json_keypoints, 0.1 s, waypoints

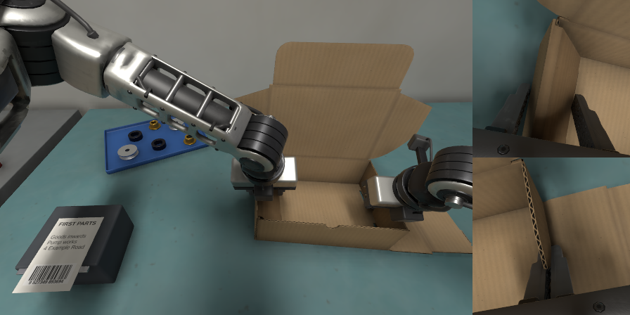R 459 -205 22, 45 6 -89, 13 -99 0, 2. L 436 21 35, 40 -7 -91, 11 -99 12, 51. Base. Head 12 42. Camera 121 18 407, 73 16 -67, 21 -98 0
{"right": {"points": [404.7, -212.3, 128.5, 457.8, -194.1, 21.8, 460.6, -216.3, 21.8]}, "left": {"points": [387.3, 29.5, 144.7, 439.5, -13.7, 39.6, 431.8, 55.9, 30.9]}, "base": [0.0, 0.0, 0.000], "head": [0.216, 0.734]}

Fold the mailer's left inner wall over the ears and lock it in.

{"right": {"points": [404.8, -213.3, 125.8, 457.8, -195.3, 19.2, 460.2, -215.2, 18.9]}, "left": {"points": [386.9, 21.4, 138.0, 440.6, -13.2, 30.5, 433.0, 56.7, 27.3]}, "base": [-0.4, 0.1, 0.000], "head": [0.211, 0.734]}
